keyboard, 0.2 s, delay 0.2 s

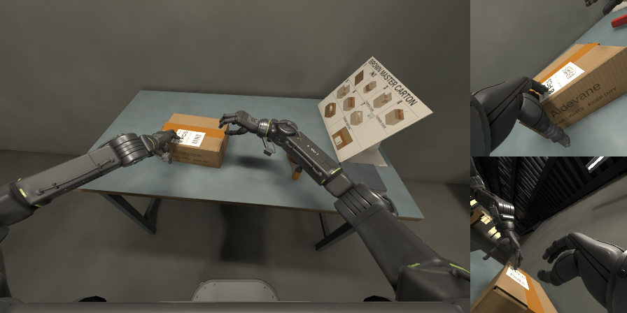R -36 395 457, -84 50 18, -49 -86 10, 20, tips 13 22 104, 20 55 105, 6 56 105, -8 34 55, -18 33 50. L -226 472 432, 10 96 25, -13 26 -96, 81, tips 13 11 103, 18 -89 104, 5 -92 104, -11 -90 102, -23 -88 85. Base. Head 0 50. Camera 573, 0 77 64, 100 0 0

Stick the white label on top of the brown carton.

L> d3 r2 w19
